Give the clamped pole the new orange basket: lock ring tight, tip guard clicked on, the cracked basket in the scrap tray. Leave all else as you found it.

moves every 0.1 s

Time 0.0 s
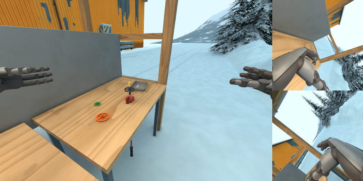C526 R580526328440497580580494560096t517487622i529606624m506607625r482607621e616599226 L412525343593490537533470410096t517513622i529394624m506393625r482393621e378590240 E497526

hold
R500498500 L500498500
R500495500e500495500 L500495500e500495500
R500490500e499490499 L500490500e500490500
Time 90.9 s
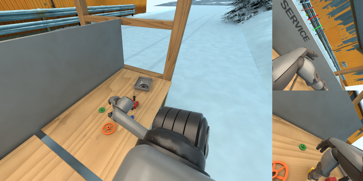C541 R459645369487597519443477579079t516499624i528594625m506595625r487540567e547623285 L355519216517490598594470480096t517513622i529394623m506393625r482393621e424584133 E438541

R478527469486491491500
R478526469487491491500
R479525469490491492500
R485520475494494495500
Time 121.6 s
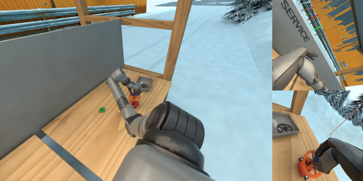C541 R496640406499600502600501503020t514527623i525563624m506564624r486543556e500613319 L355519216517490598594470481096t517513622i529394623m506393625r482393621e424584133 E438541

R502501500499555499500e444449529
R501502499498551500500t505521493i500494498e460444532
R500502499498531500500
R499501499499511500500
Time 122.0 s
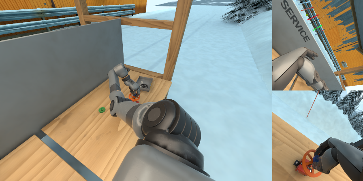C541 R497640406500600500585500447020t516529623i525564624m506565624r486543556e483594330 L355519216517490598593470480096t517513622i529394623m506393625r482393621e424584132 E438541

hold
hold
Rt502515497i500494499m500494498e497498499
R501501499500495500500t500505499i500498499m500498499
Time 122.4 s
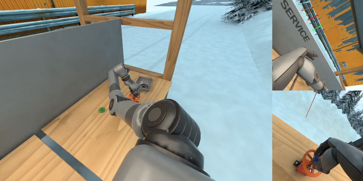C541 R497640406500600501584500446020t516529623i525565624m506565624r486543556e482593331 L355519216517490598593470480096t517513622i529394623m506393625r482393621e424584133 E438541

R501502500500476501500t500499500i500501500m500501500
R500502500499457501500t500499500
R499502500500447500500t500499499i500502500m500502500e504539458
R499502500500444500500t500499500i500503500m500502500
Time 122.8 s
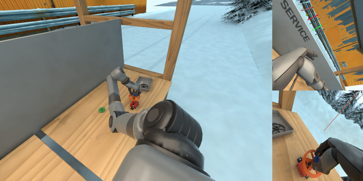C541 R496640406499600501600501497024t517526623i525566624m506567624r486543556e482605318 L355519216517490598593470480096t517513622i529394623m506393625r482393621e424584133 E438541

R499500500500444500500t499498500i500502500m500503500
R499500499500443500500m500502500
R499500498500443500500
R499500498500444500500t500499500m500501500r500499502
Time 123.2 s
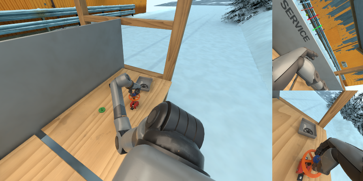C541 R495641406500600500562500579028t516524623i525568624m506569624r486543556e490617302 L355519216518490598594470480096t517513622i529394623m506393625r482393621e424584133 E438541

R499500499500444501500
R499500499500443501500i500501500r500499504
R499499499501443501500t501500500r500499505
R499499499501443501500i500502501r500499506
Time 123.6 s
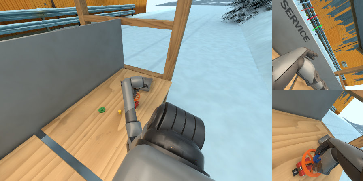C541 R495641405501600500484500599029t516524623i526569624m506570624r487541562e502623298 L355519216518490598593470480096t517513622i529394623m506393625r482393621e424584133 E438541

R500499499500443501500r500499505
R500498499500443501500r500499504
R500499499500443501500
R500499499500443501500
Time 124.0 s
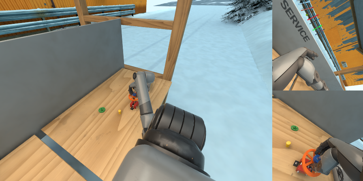C541 R496641404501600501416501554030t517524623i526570625m506570624r487540566e519622309 L355519216517490598594470480096t517513622i529394623m506393625r482393621e424584133 E438541

R500498499499443502500
R500498499499443502500
R500498500500443501500e528464545
R500498500500443501500e533453546
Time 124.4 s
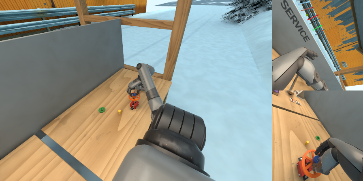C541 R496641404501600501404501473030t517523623i526570625m506570624r487540566e531610327 L355519216517490598593470480096t517513622i529394623m506393625r482393621e424584133 E438541

R502498500500443501500e524445546
R503498500499448501500e507446540
R503498500499469500500
R502499500500490500500
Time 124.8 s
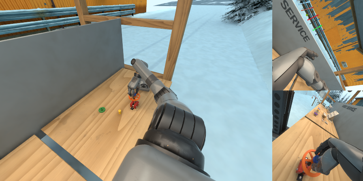C541 R497640404500600500434500425030t517524623i526570625m506570624r487540566e536590342 L355518216517490598594470481096t517513622i529394623m506393625r482393621e424584132 E438541

R500500499
hold
Rt500502500i500496500m500497500e502497501
Rt500508500i499494500m500492500
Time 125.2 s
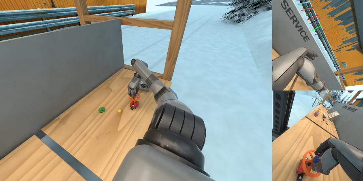C541 R497640404500600501435500424027t517525623i525568625m506568625r487540566e536590342 L355519216517490598594470480096t517513622i529394623m506393625r482393621e424584133 E438541

R500500500500501500500t500510500i499494500m500490500e504497501
Rt500504500i499494500m500499500e503498501
R500500500500504500500i500497499m500498499
R500501500500522500500t501511497i500495498m500494497r500501498e521507490
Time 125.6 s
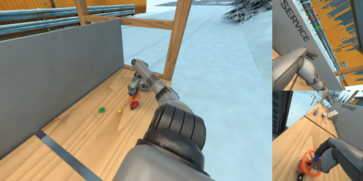C541 R497640404500600501430501429021t517527624i525564625m506566625r487540566e538590342 L355519216517490598594470480096t517513622i529394623m506393625r482393621e424584133 E438541

R499501500500542500500t501515496i500494498m500491497r500500497
R499500499500552500500t502515495i499493498
R500500500500556501500t502517495i499492498m500491497r500500497
R499500501500556501500t502518494m500490496r500500497
